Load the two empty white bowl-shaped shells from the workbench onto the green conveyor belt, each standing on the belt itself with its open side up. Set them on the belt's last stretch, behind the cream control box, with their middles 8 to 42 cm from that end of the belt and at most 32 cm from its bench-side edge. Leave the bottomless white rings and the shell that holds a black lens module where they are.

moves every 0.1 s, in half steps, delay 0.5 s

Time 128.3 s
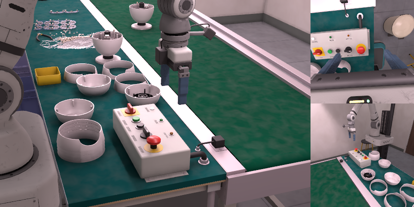C526 R515628515500600500533500406110e458506476

hold
R495500506
R486502512
R472504528
R453506546499498499494
R436506561499496499500
R428508570496492499490
R425510573496490499500
R424510574494488497489
R423510573494488497500
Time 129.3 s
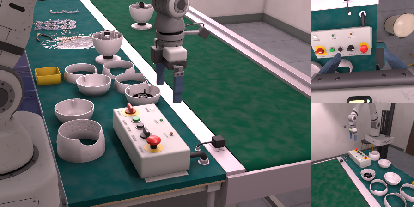C526 R511628519501600500533500406106e457506477

R424510574494488497489
R424510574494486497500
R424510574494486497488
R424510574496486496500
R424510574494488497489
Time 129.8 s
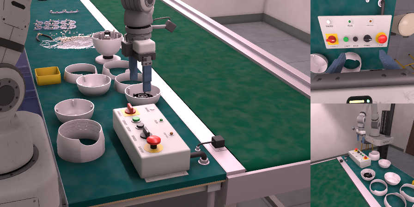C526 R491631537503600496541495409084e450507486

R424510574494488497500
R424510574494488497489
R424510574494486497500
R424510574494486497494
R424514574494486497500
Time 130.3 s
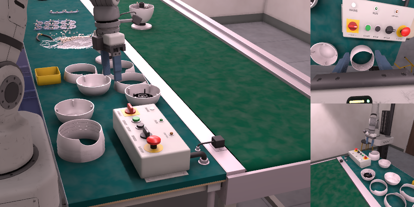C526 R471633556508599491551488415060e442510498

R425516573494488497500
R427522574494488497500
R428528573497488497500
R431540567497490497500
R438550559
